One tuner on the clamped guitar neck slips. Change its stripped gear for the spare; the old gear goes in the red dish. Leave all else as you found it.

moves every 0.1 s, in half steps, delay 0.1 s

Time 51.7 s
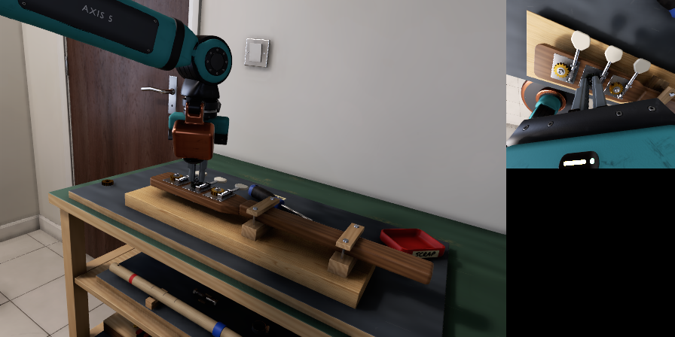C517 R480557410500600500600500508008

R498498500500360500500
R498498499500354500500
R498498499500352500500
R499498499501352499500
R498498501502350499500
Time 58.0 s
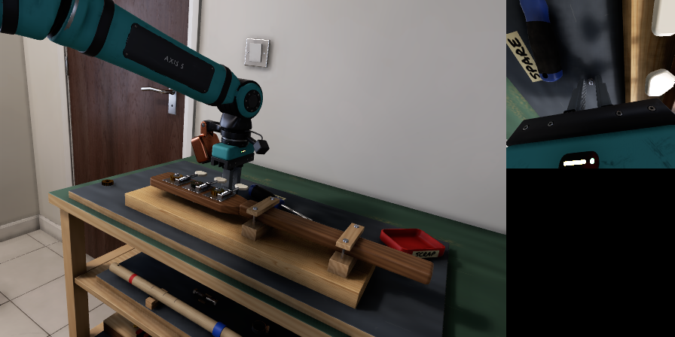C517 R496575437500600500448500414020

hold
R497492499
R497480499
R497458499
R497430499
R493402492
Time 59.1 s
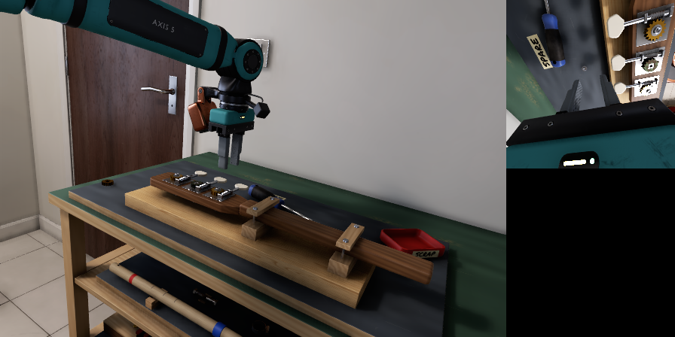C517 R493553432500600500449500414035

R431484385
R440508401
R455524429
R473532458
R486528480
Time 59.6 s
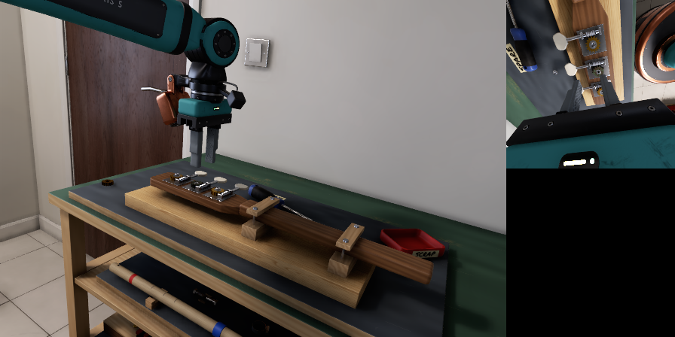C517 R481550412500600501449500414035

hold
hold
R498500497
hold
hold
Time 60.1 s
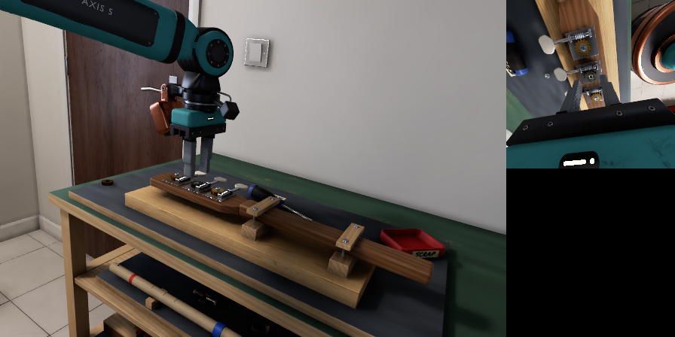C517 R480554410500600500448500414035

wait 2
R497510499
R497522499
R497534499
R497534499
R497526499
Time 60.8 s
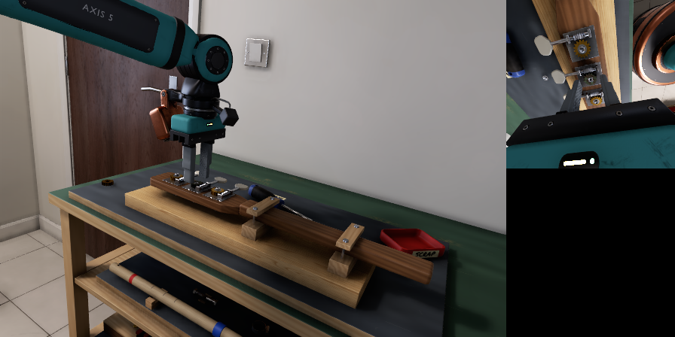C517 R480557410500600500448500414035

hold
hold
hold
R499498498500500500465
hold
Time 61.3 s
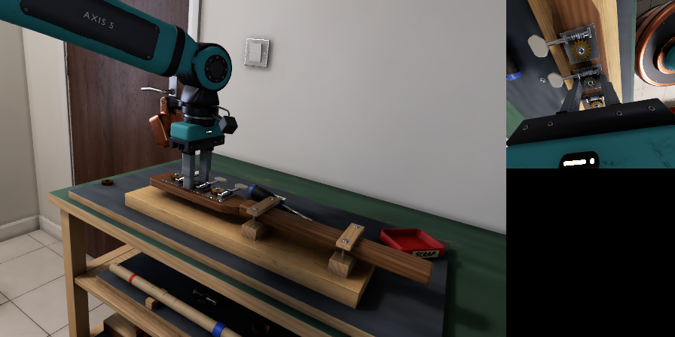C517 R480560410500600500448500414033

hold
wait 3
R497484499
R499470498
R512448497
R532438495499498498500
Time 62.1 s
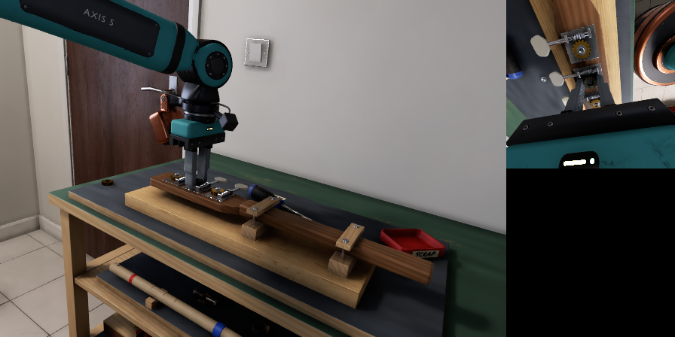C517 R480558410500600500448500414024

R570446493
R606462490500496500500
R638480486500496500500
R659490483500494500500
R669496481501494497500
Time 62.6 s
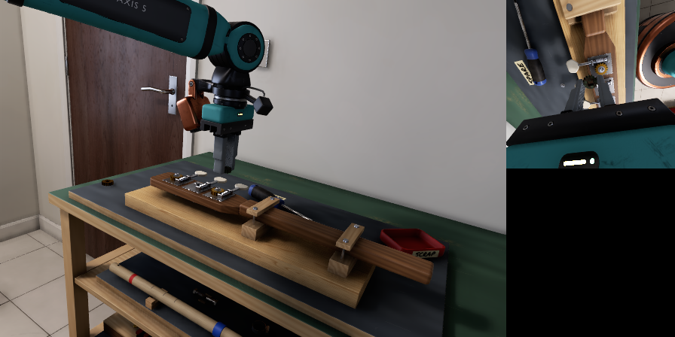C517 R497550409499600500450500413024

R673498480499494498500
R672498480499494498500
R674498480499494498500
R673498480501494497500
R673498481501494497500
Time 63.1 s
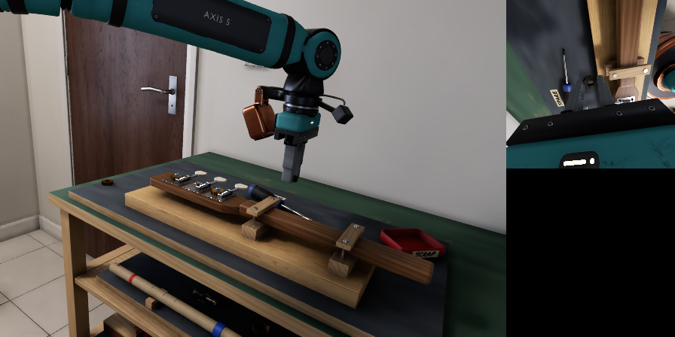C517 R530550405499600500454500411024

R672498481499494498500
R673498482499494498500
R672498482499494498500
R670500480499494498500
R661512481499494498500
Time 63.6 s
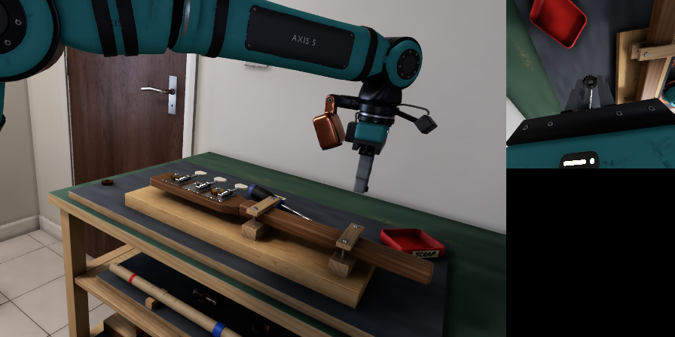C517 R564550402499600500458500409024

R648532482499494498500
R618558488
R582576492
R546574495502498499500
R521560498
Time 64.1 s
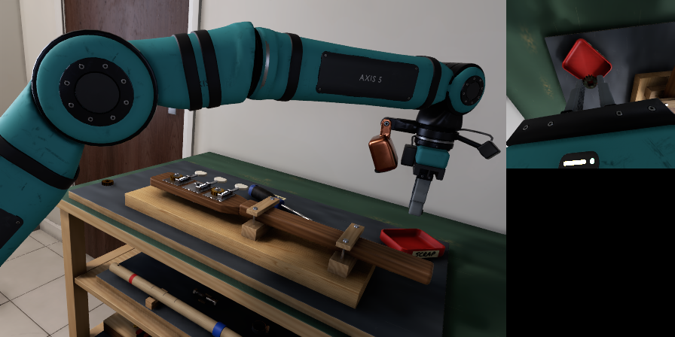C517 R589559399500600500460500408024

R507536497
hold
hold
R497498499
hold
hold
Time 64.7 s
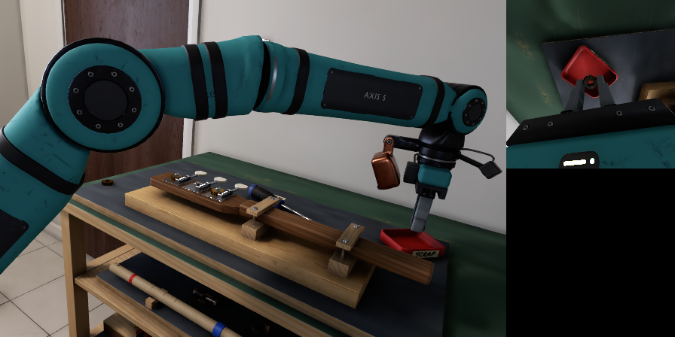C517 R591565399500600501461500408024

hold
hold
R496494502
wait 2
R496510500
R497526499
R497544499
R497552499
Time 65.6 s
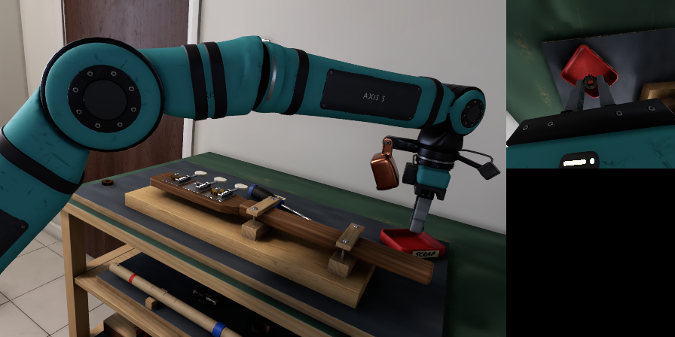C517 R590567399500600501461500408024

R497548499
R497536499
R497520499499500498500
hold
hold
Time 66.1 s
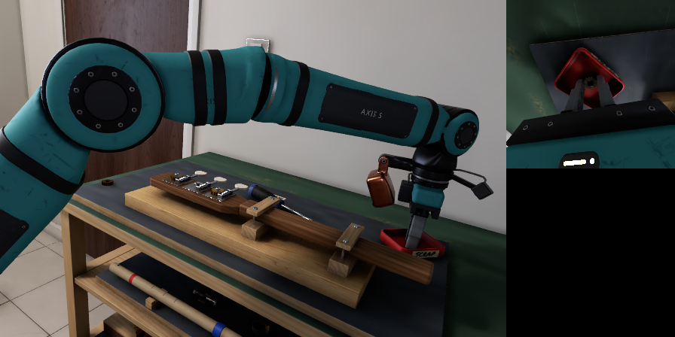C517 R590576399500600500461500408024

hold
R498496501500500500510
R498496501500500500509
hold
hold
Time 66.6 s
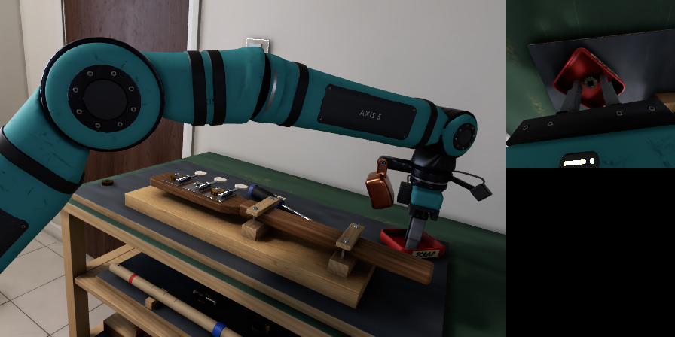C517 R590576399500600500461500408033

R497494499
R497484499
R497466499
R493432499
R486402502
R462382508500498500500
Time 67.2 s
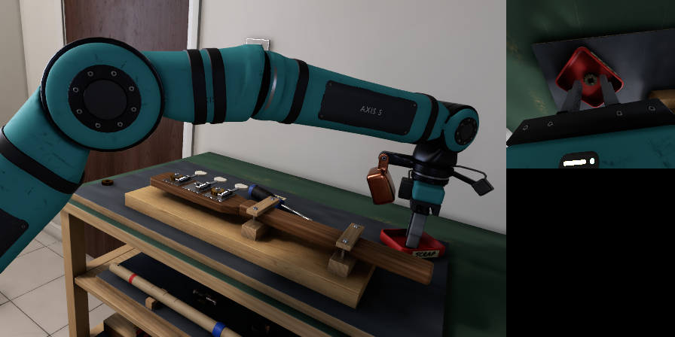C517 R590572399500600500461500408033

R433382516500498500507
R393406524
R362434532500496500500
R338464537
R329482541500496500500
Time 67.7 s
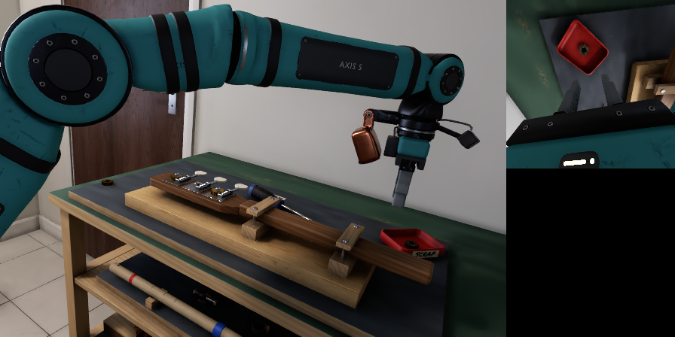C517 R577553403500600500462500408040

R324492541500496500500
R322496541
R322498540501496502500
R321498542501496502500
R321496541501496502500
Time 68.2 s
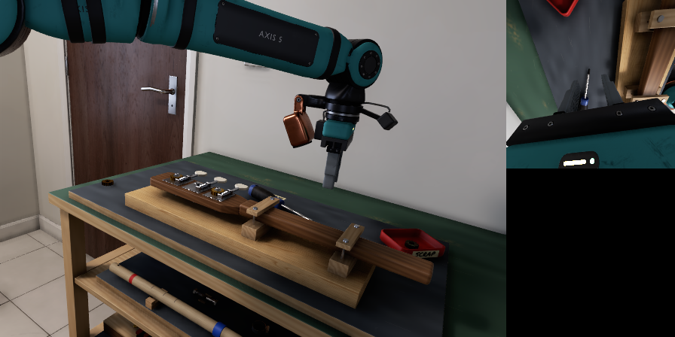C517 R544552411501600500464500407040

R321496542500494500500
R323496540
R323498541501496502500
R322498542501496502500
R322498541501496502500
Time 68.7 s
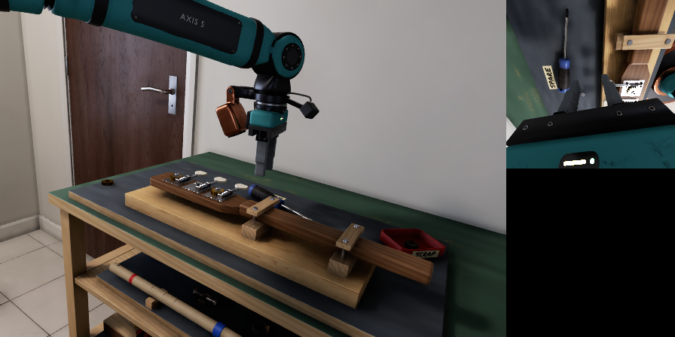C517 R510552419501600500467500406040

R322496542
R322496541503496501500
R322496542503496501500
R322496542501494502500
R322496543
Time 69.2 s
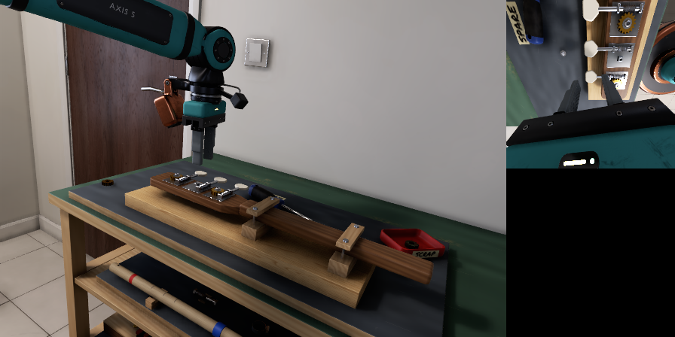C517 R477552427501600500469500405040

R322498541501494502500
R322498542
R325502542501496502500
R335516540501496502500
R348538537
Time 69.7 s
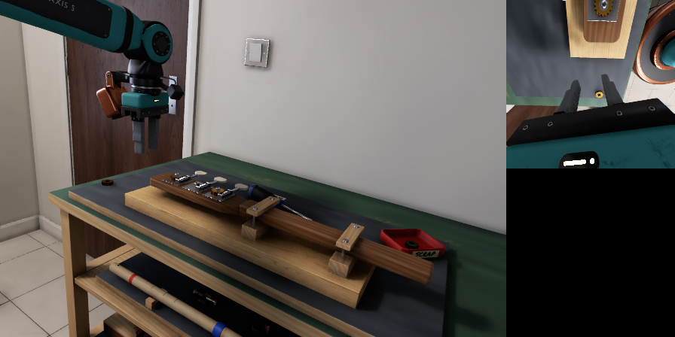C517 R443552435501600500472500404040

R381566527
R416584519501498502500
R453582511
R477566506
R490540503
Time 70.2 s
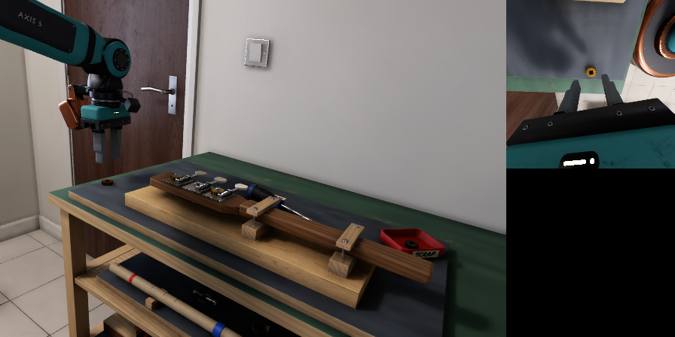C517 R421564441500600499474500403040

hold
R499506498502500499500
R499500498
hold
hold
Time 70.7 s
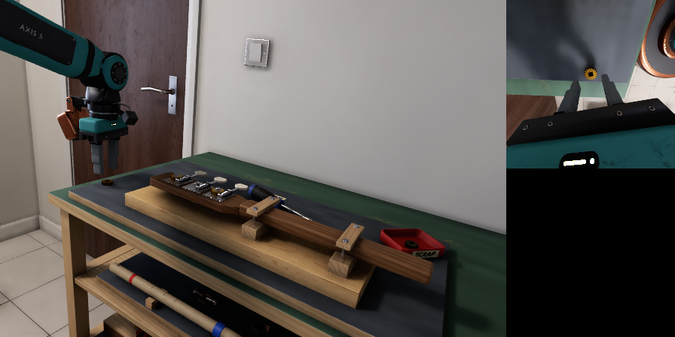C517 R420569441500600500474500403040

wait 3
R501498498
R503500497
hold
hold
R499498498
hold
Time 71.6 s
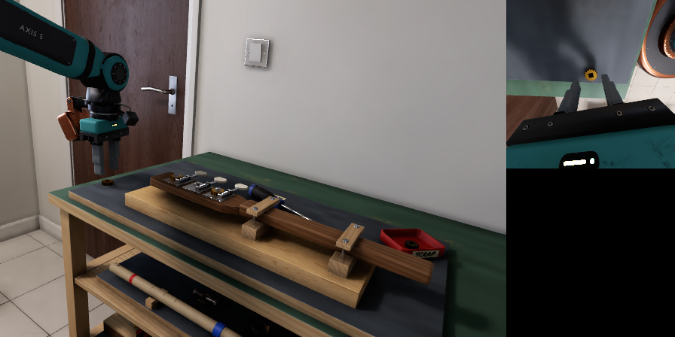C517 R420569441500600500474500403040

hold
R499506498
R499514498
R501528498
R501536498
R501536498
R501530496500498500500
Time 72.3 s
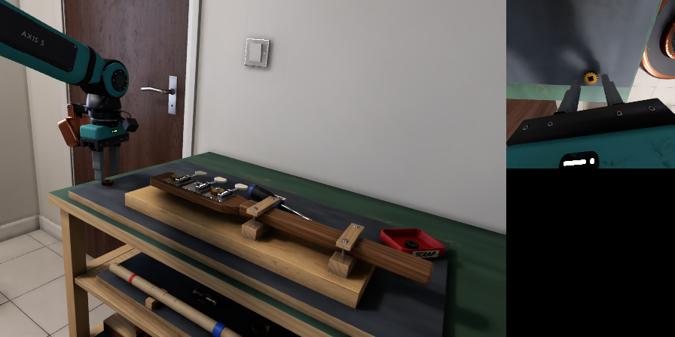C517 R420574441500600500474500403040

R501520496
hold
R499502498
hold
R500498500500500500460
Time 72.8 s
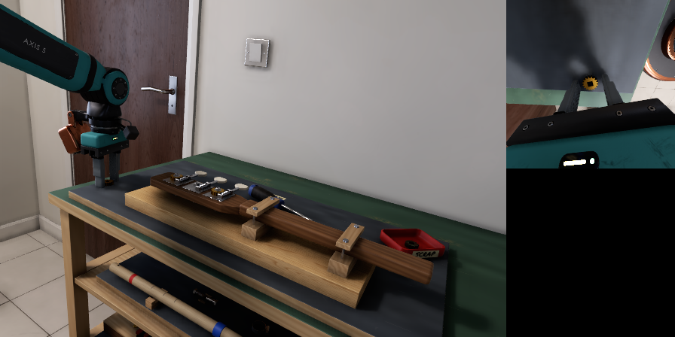C517 R421577440500600500475500403040

hold
hold
R499498498
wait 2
R499486498
R499468498
R501436498
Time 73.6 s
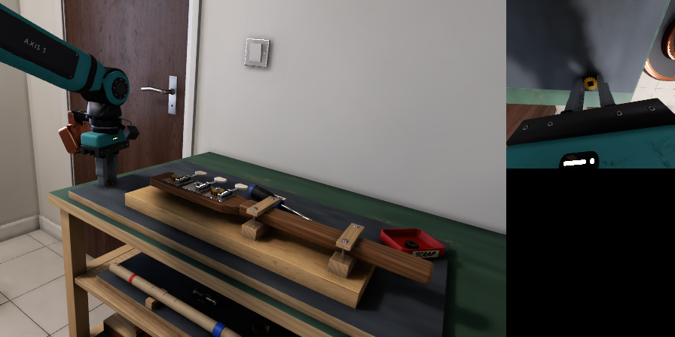C517 R421577441500600500475500403024

R509408494500502500500
R528388482500504500500
R554384469500508500500
R589404452500512500500
R619432436500516500500
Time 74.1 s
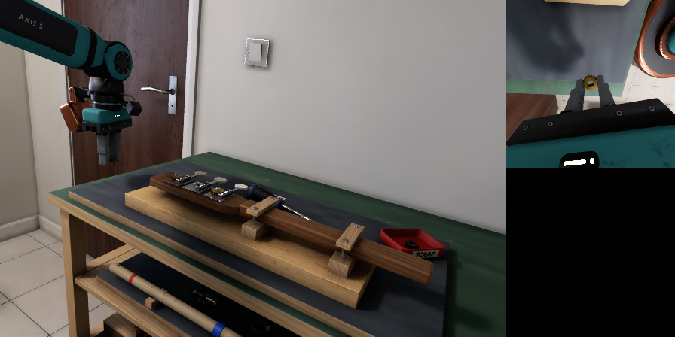C517 R424561439500600500473500404024

R639460426500520500500
R649476419499522498500
R653486417499522498500
R654492416499520498500
R652494418499520498500
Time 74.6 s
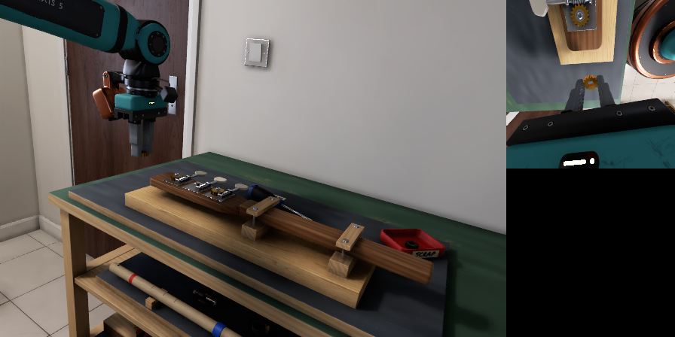C517 R449552426499600501462500408024

R644496421499520498500
R625504432499518498500
R600514445499514498500
R565526465
R537534479
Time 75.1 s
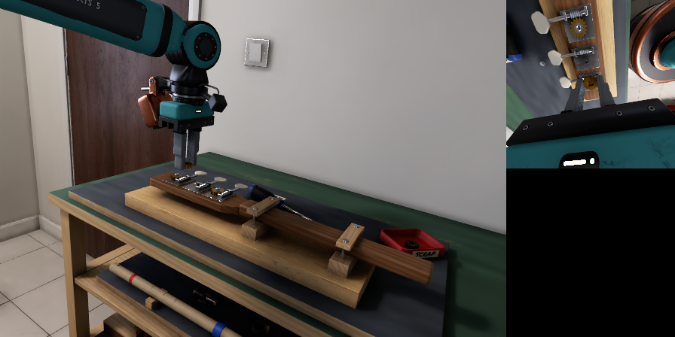C517 R475552412499600501451500413024

R515526489499502498500
R504514495
hold
hold
hold
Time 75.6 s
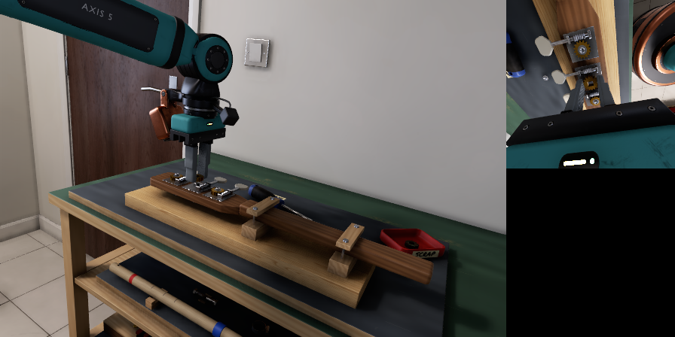C517 R480556410500600500449500414024

hold
hold
hold
hold
R496498500
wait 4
R499500498
R499504498
R499506498500498500500
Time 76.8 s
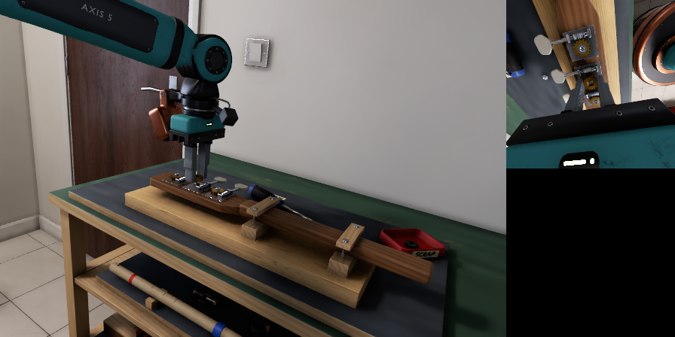C517 R480557410500600500449500414024

R497508499
R497508499
R497508499
R500510500
R497512499
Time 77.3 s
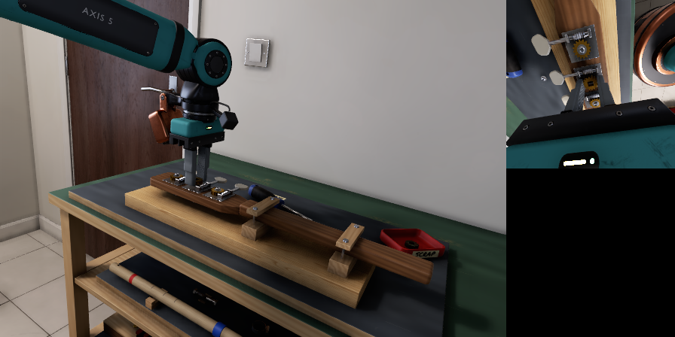C517 R480558410500600500450500414024

R497498499
R497490499
hold
hold
hold
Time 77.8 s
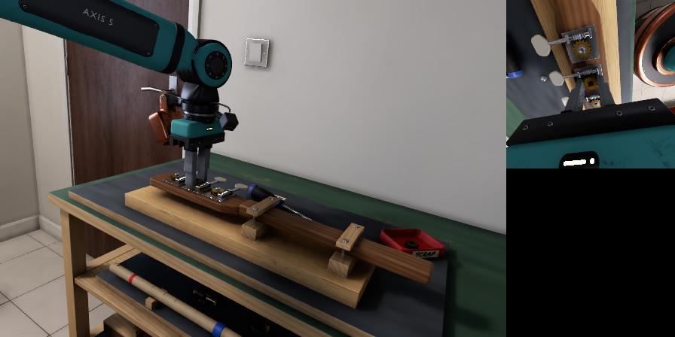C517 R480559410500600500450500414024

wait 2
R497496499
R498496501
hold
R498500501
R499504498
R499508498
R499512498
R499498498
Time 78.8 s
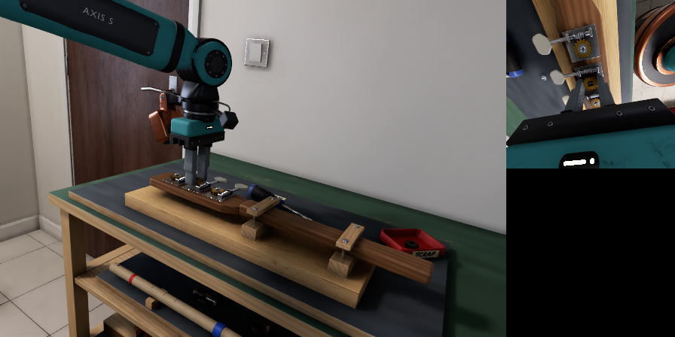C517 R480558410500600500450500414024

hold
hold
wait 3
R496496498
hold
hold
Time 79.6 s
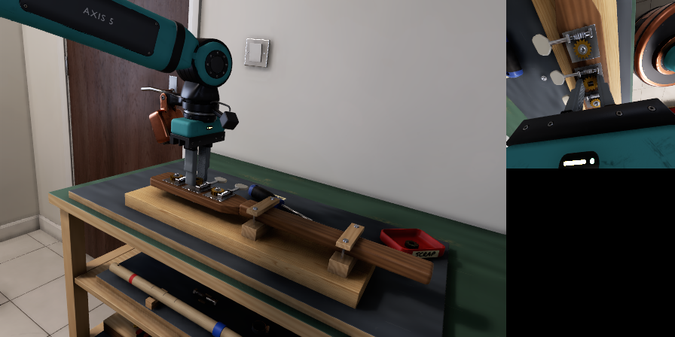C517 R480558410500600500450500414024

hold
R499500498
R499504498
R499508498
R497510499
R497510499
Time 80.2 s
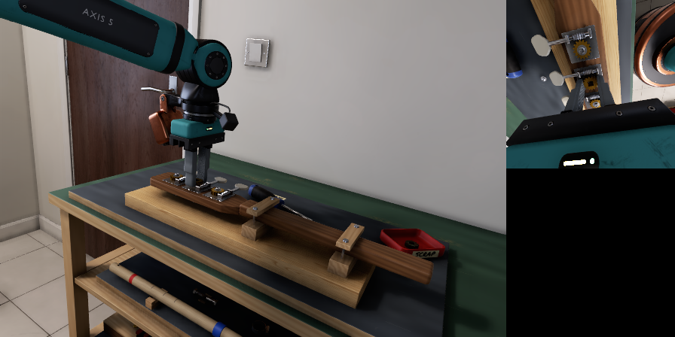C517 R480559410500600500450500414024

hold
hold
hold
R497500499500500500511
hold
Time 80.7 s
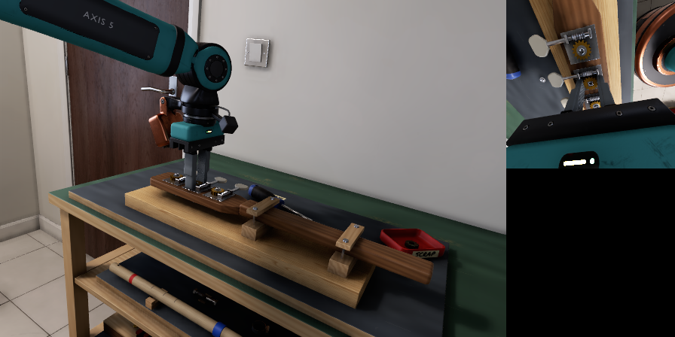C517 R480560410500600500450500414025

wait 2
R497496499
R497486499
R498470501
R504440507500498500500
R512420521500496500487
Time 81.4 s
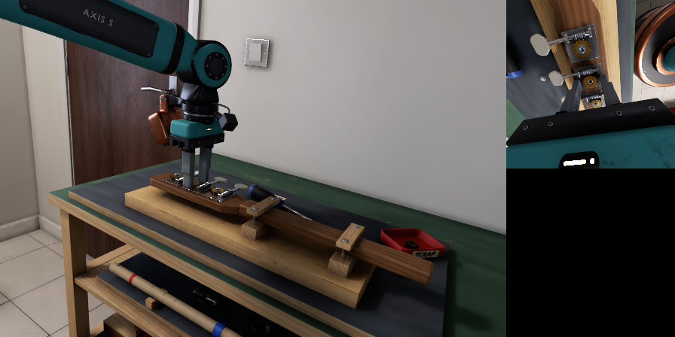C517 R480558410500600500450500414035

R529418550500490500500
R546432580500484500500
R563466609500478500500
R571502621500476500500
R566542612500478500500
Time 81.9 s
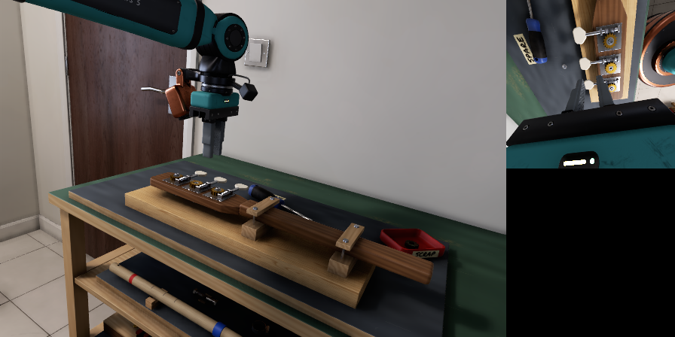C517 R487546423500600500457500410022

R554574590502482499500
R533596558502488499500
R517602532
R506590515
R502568506
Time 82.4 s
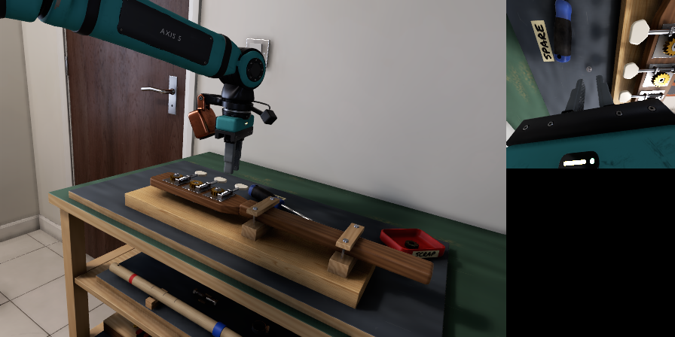C517 R496561437500600500466500406022

R498540501
R497518499
hold
hold
hold
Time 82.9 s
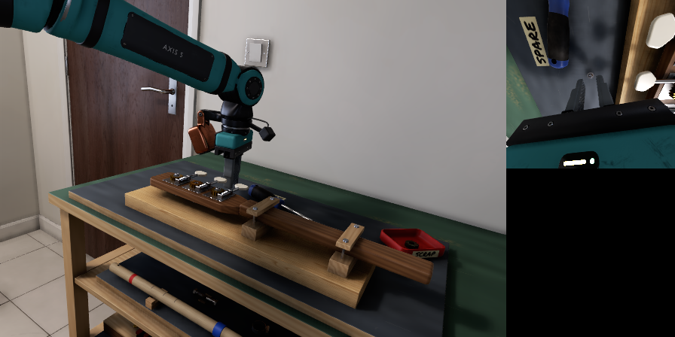C517 R496568437500600500466500406022

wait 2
R497510499
R497522499
R497534499
R497536499
R497528499
hold
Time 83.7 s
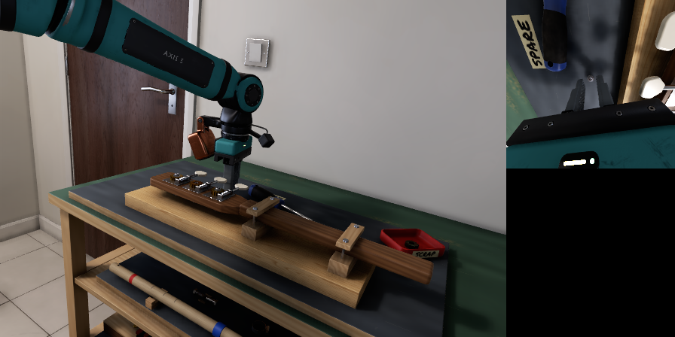C517 R496573437500600500466500406022

hold
hold
R498498501499498498478
hold
hold
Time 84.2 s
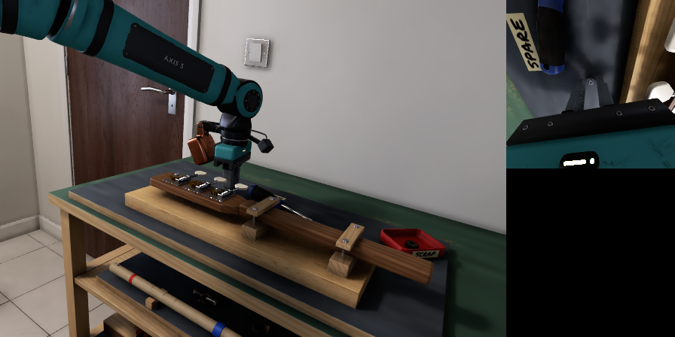C517 R496575437500600500467500406021

R497498499500500500500
hold
hold
R497486499
R497470499
R497440499
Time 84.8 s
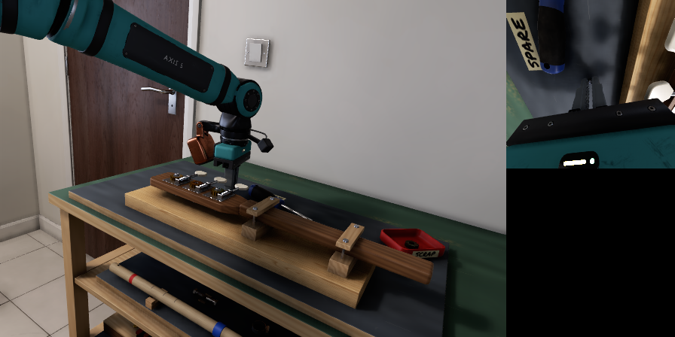C517 R496574437500600500467500406008

R497412497500498500500
R488386485500488500500
R479372469500474500500
R460382437500448500500
R446406409500426500500
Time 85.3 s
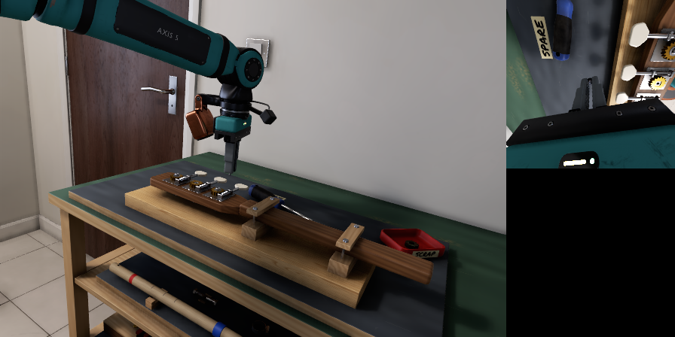C517 R494557435500600500474500403008

R433442386500406500500
R429472379498400500500
R435504393498410500500
R448528415498428500500
R465540447498454499500
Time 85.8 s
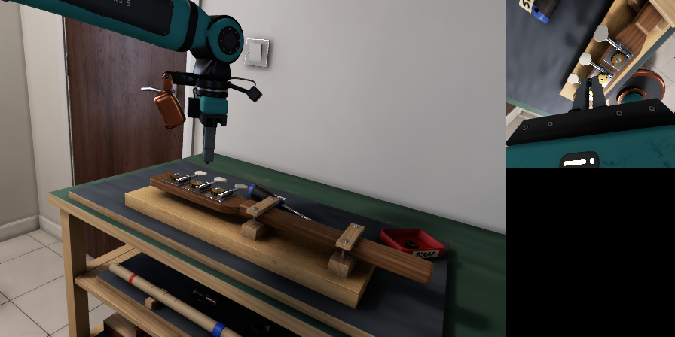C517 R483548415500600501532501405008

R481540471
R491528487500490500500
R496514494500496500500
R497504496
hold
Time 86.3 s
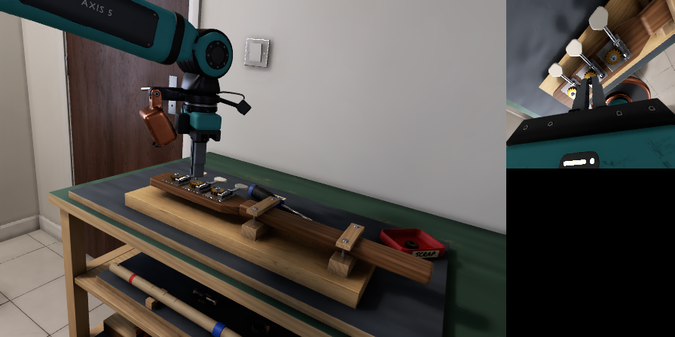C517 R480555410500600500546500411008

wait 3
R498500499
R500504500
R500506500
R500508500
R498506499
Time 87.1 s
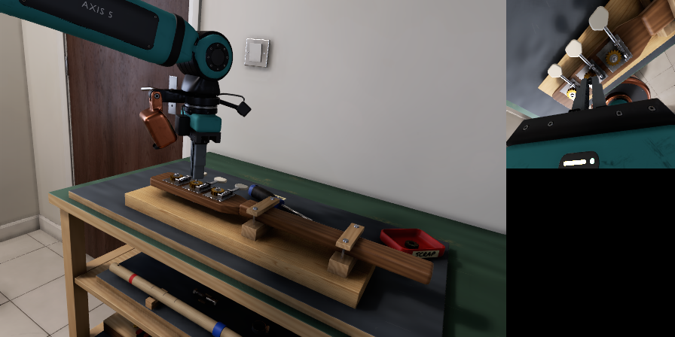C517 R480555410500600500546500411008

R498506499
R496504498
R498504499
hold
R498498499
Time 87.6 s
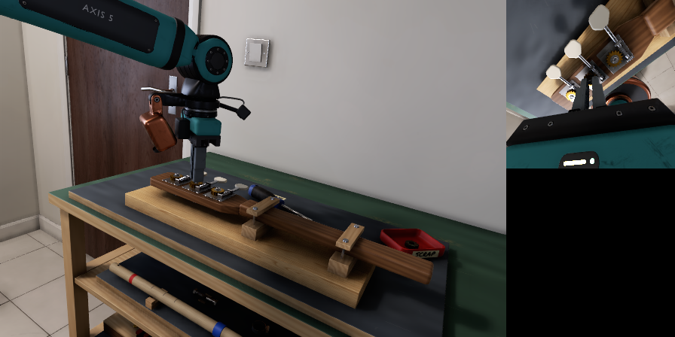C517 R480557410500600500546500411008

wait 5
R498498499500546500500
R498498499500592500500
R496500498500630500500
R496500499500646500500
R496500499500652500500
